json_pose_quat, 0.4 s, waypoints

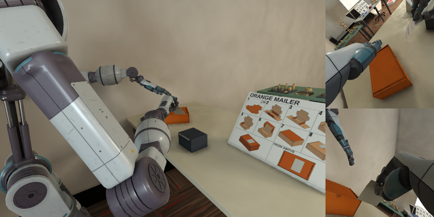R 675 -34 183, 84 22 -49, 47 13 87, 0, tips 22 47 153, 30 64 155, 6 67 154. L 732 229 182, 8 0 -100, -72 69 -6, 35, tips 73 -128 92, 37 -177 120, 6 -189 126. Base. Camera -40 -718 481, 64 71 -29, 72 -69 -9
{"right": {"position": [0.675, -0.034, 0.183], "rotation": [0.309, 0.524, 0.687, 0.398], "gripper": 0.000, "thumb": [0.022, 0.047, 0.153], "index": [0.030, 0.064, 0.155], "middle": [0.006, 0.067, 0.154]}, "left": {"position": [0.732, 0.229, 0.182], "rotation": [0.038, -0.392, 0.919, -0.016], "gripper": 0.035, "thumb": [0.073, -0.128, 0.092], "index": [0.037, -0.177, 0.120], "middle": [0.006, -0.189, 0.126]}, "base": [0.000, 0.000, 0.000]}

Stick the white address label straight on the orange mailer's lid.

{"right": {"position": [0.791, 0.082, 0.183], "rotation": [0.224, 0.388, 0.775, 0.446], "thumb": [0.022, 0.049, 0.152], "index": [0.030, 0.063, 0.154], "middle": [0.006, 0.066, 0.154]}, "left": {"position": [0.767, 0.293, 0.147], "rotation": [0.070, -0.390, 0.918, -0.026], "thumb": [0.073, -0.127, 0.092], "index": [0.037, -0.178, 0.119]}}
